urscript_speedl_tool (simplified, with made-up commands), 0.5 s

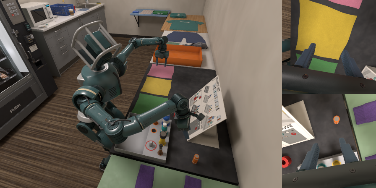R 229 659 480, 32 94 -10, -33 2 -94, 47. L 164 654 1181, 0 100 -1, 97 0 -23, 60. Base. Camera 863, -1 64 77, 100 2 0

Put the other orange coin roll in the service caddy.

right: speedl(in_tool([0.056, 0.054, 0.112, -0.01, 0.02, 0.04]), a=5)
right: rq_move(147)
left: speedl(in_tool([0.000, 0.000, 0.000, 0.00, 0.00, 0.00]), a=5)
left: rq_move(116)
set_base([0.000, 0.000, 0.000])
